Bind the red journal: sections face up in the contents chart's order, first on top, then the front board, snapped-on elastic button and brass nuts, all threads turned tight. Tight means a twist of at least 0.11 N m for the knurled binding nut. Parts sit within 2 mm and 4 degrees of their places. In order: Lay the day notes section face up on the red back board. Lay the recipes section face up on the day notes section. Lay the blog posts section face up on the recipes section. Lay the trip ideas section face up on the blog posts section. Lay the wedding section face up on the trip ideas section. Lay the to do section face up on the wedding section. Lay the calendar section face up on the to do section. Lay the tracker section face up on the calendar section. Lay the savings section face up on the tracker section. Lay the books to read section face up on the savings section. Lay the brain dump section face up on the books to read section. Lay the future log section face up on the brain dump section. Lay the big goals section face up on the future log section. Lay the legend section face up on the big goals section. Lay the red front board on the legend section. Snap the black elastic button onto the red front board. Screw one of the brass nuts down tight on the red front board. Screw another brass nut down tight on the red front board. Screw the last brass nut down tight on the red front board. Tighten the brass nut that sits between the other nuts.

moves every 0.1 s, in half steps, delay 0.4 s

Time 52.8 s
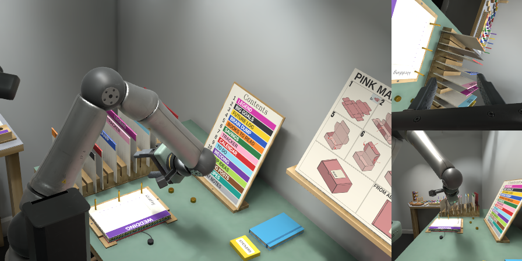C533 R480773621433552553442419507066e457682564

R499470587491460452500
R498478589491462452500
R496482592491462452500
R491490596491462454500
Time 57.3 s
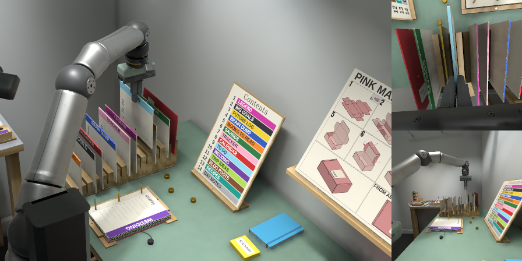C533 R471758685500600500416500445002e437702602

R513484401508532540500
R502504405509538548500
R495514412509542550500
R492522420509542550500
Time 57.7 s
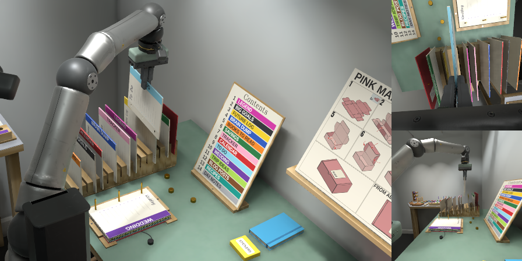C533 R479740668492600502413494451002e440691590

R490528424508542552500
R491534426510542552500
R493538428510542550500
R493546430509540550500
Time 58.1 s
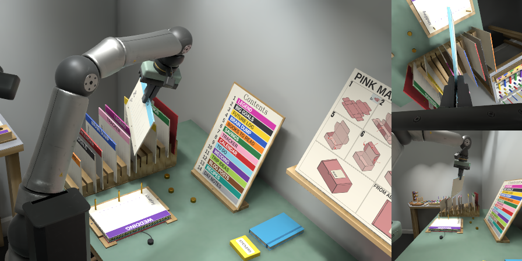C533 R479741647460590517410464477002e443680572

R494556432509540550500
R498564435509538548500
R499572439509536546500e541518510
R500584445507536544500
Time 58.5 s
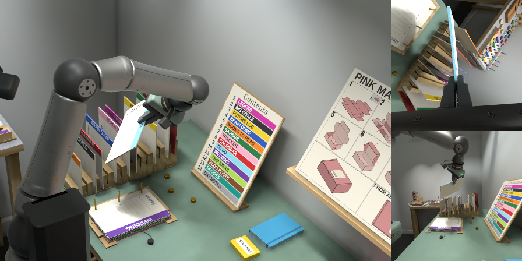C533 R477749631438567541427432500002e445676560

R500594449508534542500
R500604458507528535500
R501612470506524529500
R500614484505518523500
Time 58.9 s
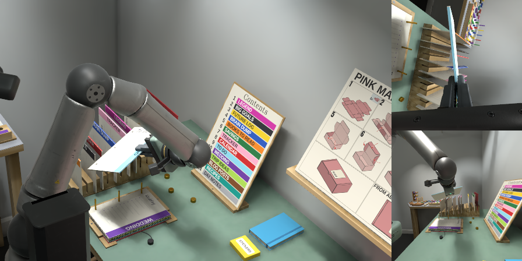C533 R476764617434538565458410511002e452678558

R499608492502514516500
R499582496501508508500
R498550500
R500524500500500500500
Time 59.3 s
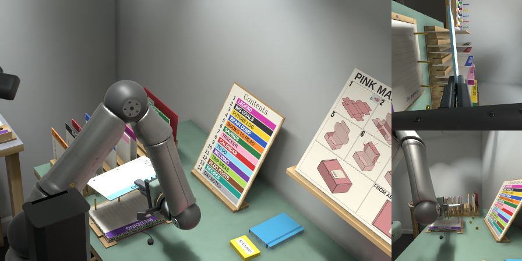C533 R476791609443516581488401512002e478697568

hold
hold
hold
hold
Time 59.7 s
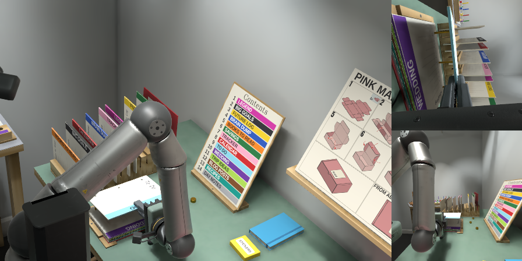C533 R476804608446514583492401511002e487709571

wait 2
R500502500
R500504500
R500506500
R500508500
R500510500
R500510500
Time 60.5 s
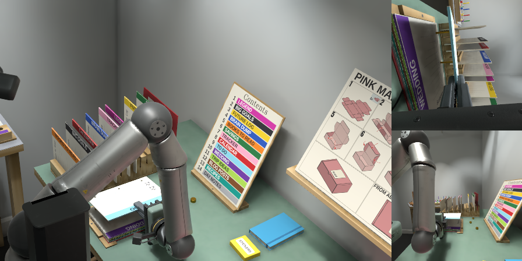C533 R476804608446514583492401512002e487709571

R500510500
R500510500
R500510500
R500510500
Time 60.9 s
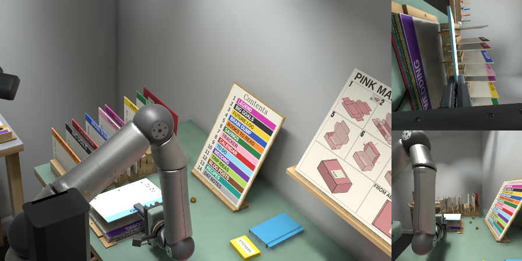C533 R476806608446514583492401512002e488711572

R500508500
hold
hold
hold
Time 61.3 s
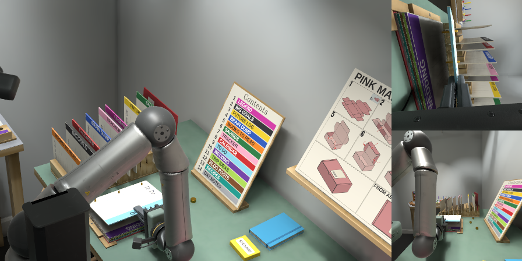C533 R476808608446514583492401512002e489713572

R500500500500500502540
R500500500500500502540
R500500500500500500539
hold
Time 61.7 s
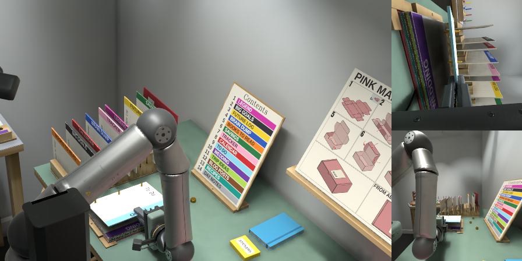C533 R476809608446514583492401512002e490713573

hold
hold
R508498489
R521494469
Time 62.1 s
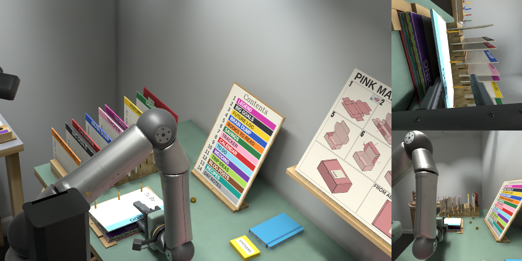C533 R476809608446514583492401512058e490714573

R524470463499496496500
R514436474498490488500
R497412495497482479500
R479406519494474471500
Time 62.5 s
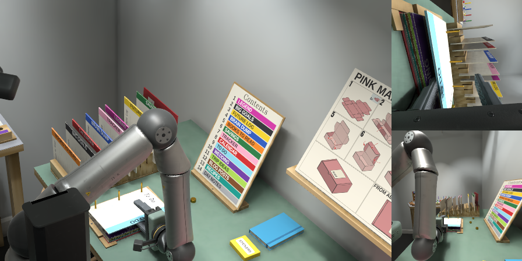C533 R477809606445514583492401512059e490714572

R466410535492468462500
R459418542492464458500
R459428544493464456500
R458438548491464454500
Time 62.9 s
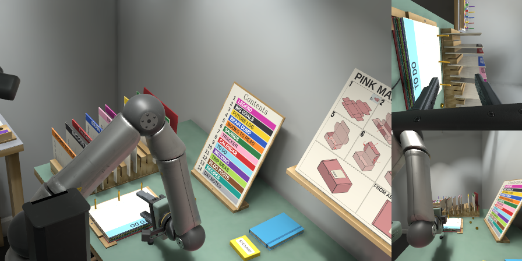C533 R479794603440523577479403513059e482701567

R456446550491462454500
R456452552491460454500
R457460554491460454500
R457466556491462452500
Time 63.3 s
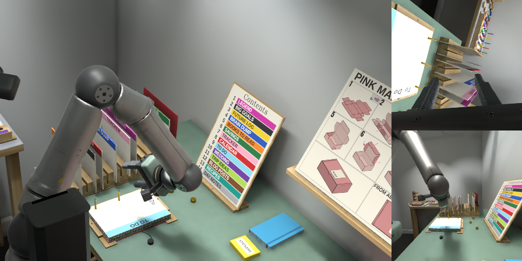C533 R470777612433549556446416509059e456681562

R459474558491462452500
R458478560491460452500
R458484564489460452500
R455490566491460452500
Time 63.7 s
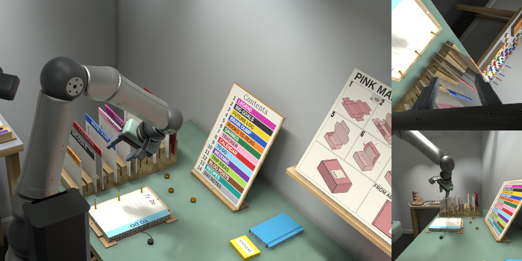C533 R459766626445578529417445491059e436673555

R455498570491462454500
R454504576491464456500
R457510570494470463500
R463516557496480475500
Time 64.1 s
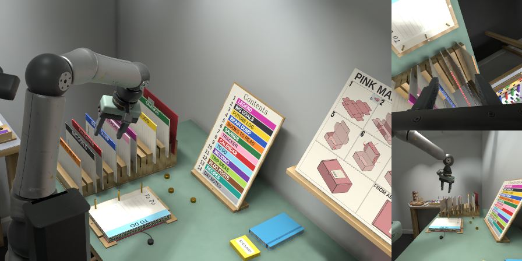C533 R451762638468594511409473469059e430673557

R478514537498490488500
R492508515499496496500
hold
hold
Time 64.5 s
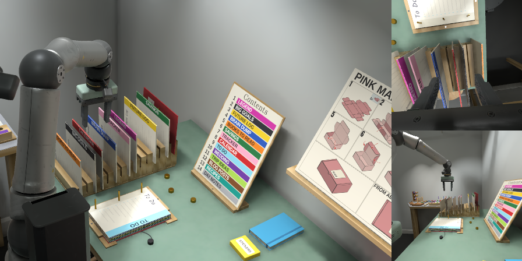C533 R441763654496600501415497448059e424676568

hold
R500500500500500500460
R500500500500500500460
R500500500500500500462
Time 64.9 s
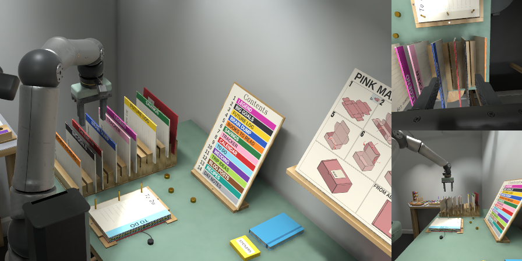C533 R439765657500600500416500445059e423678573

hold
hold
hold
R494506511
R481516529
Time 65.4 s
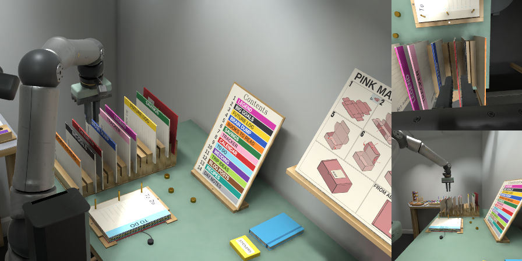C533 R439765657500600500416500445013e423678573

R474540540
R472568540
R479580529
R490570515
R497554504
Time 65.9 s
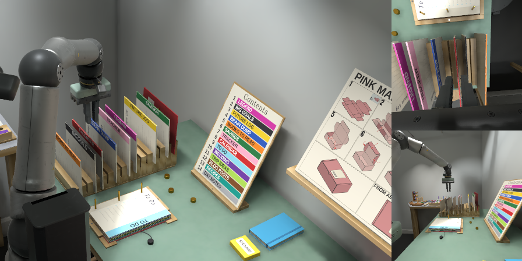C533 R438767660500600500416500445013e422679576

R500544500
R502530500
R502512500
R500502500
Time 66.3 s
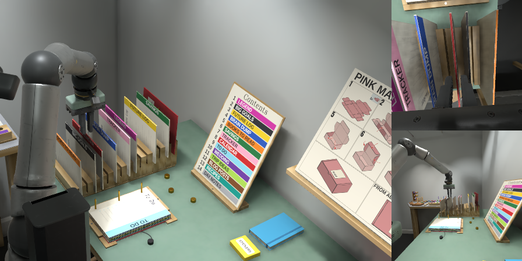C533 R433782666500600499416500445013e421685585

hold
hold
R500500500500500500487
hold
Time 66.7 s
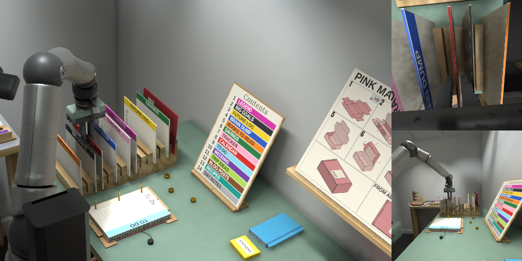C533 R433789666500600500416500445013e421687588

hold
hold
R500484498
R502456498
R505424493
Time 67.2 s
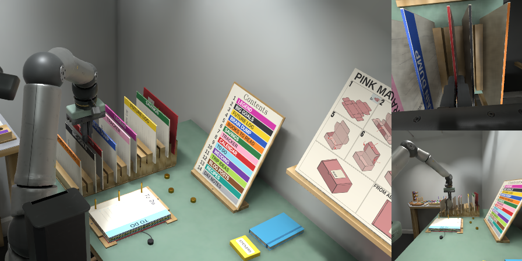C533 R433789666500600500416500445002e421687588

R511396483
R519382471
R529384458
R539398445500502502500
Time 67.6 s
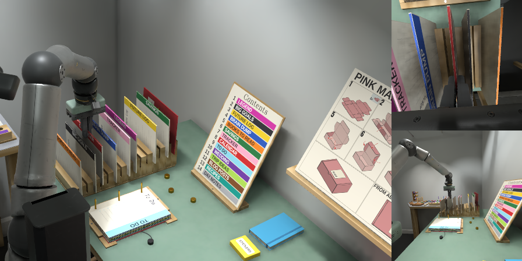C533 R433782666500600500416500445002e421686586

R547414428501506508500
R551438419503514519500
R551466419505526531500
R546492426508536542500
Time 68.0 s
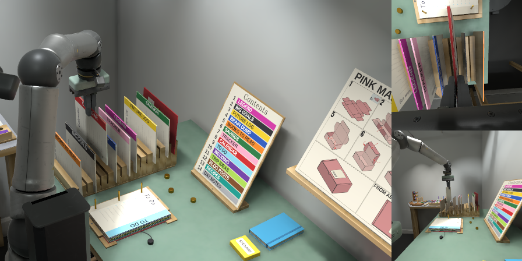C533 R439757658500600500416500445002e422678574

R542506436509540548500
R537516443510542550500
R534522451510542550500
R534526453509542550500
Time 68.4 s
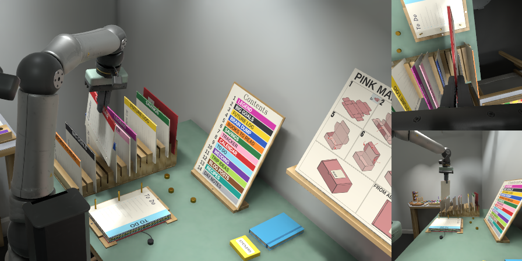C533 R451746639478597507409482462002e427671554

R535530457509542550500
R535534459510540550500
R535540459510540550500
R535548459509540550500
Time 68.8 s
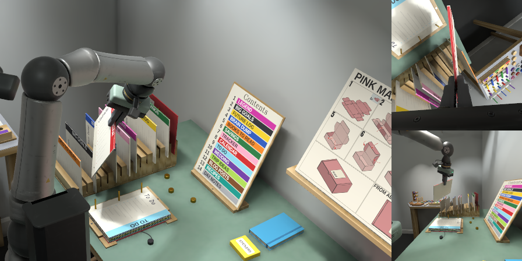C533 R457750628451584524413453485002e430671550

R536556461509540550500
R536566463509540548500
R534576465509538544500
R529590472508534540500
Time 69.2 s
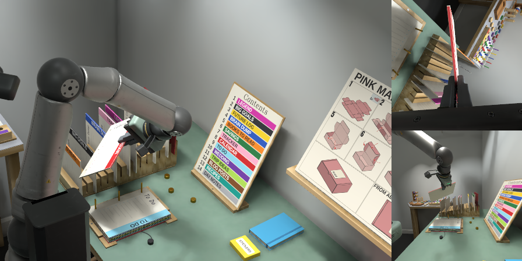C533 R465758619434558549436423505002e437672552

R523604479507528535500
R516610486506522527500
R509608493503516519500
R502592498500510512500
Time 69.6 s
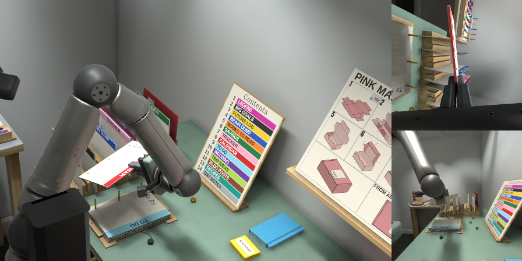C533 R473774611437529572470405512002e455681563

R502562500499504506500
R500534500
R500512500500500500500
hold
